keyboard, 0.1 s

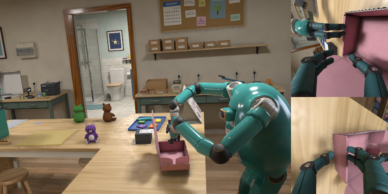R 152 657 1710, -2 85 -53, 0 -53 -85, 31, tips 0 -22 145, 12 27 147, -12 26 147. L 100 593 1623, -19 55 81, -6 82 -57, 38, tips 0 34 147, 12 -21 147, -12 -21 147. Base. Camera 732, -2 21 98, 100 8 0

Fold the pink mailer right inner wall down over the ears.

R> x16 index 0 -1 0 middle 0 -2 -1 L> d4 r1 s19 k2 e1 l1 x11
